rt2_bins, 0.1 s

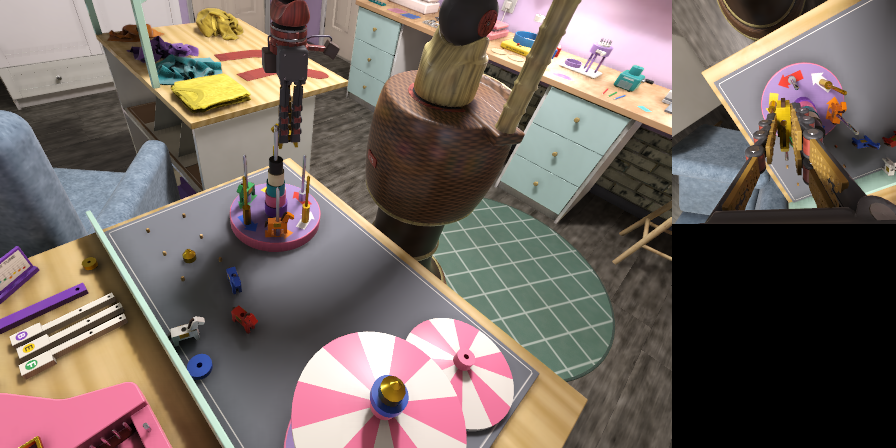R 491 113 217, -1 1 -100, -2 100 1, 17. Camera 638 780 618, -29 -66 -70, -95 29 12

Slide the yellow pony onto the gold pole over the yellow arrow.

0 132 124 127 128 128 121 234
